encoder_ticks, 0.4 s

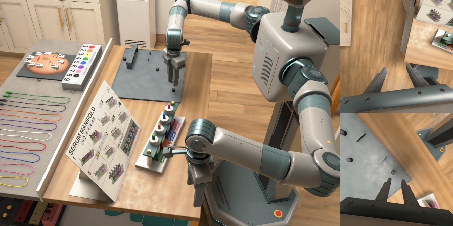R joints 78 56 -86 130 -99 90 51, 461 -259 93, 0 0 -100, -40 92 0, 36. L joints 104 70 -88 95 -84 104 -154, 553 519 277, 0 0 -100, 0 -100 0, 71. Torso joints 755. Base. Camera 754 1086 1181, -15 -71 -69, -98 19 2
2938,2682,1071,3528,924,3069,2625,36,3228,2845,1043,3128,1093,3230,293,71,755,0,0,2048

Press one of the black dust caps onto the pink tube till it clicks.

2892,2718,1059,3529,873,3040,2593,36,3228,2844,1043,3128,1093,3230,293,71,755,0,0,2048
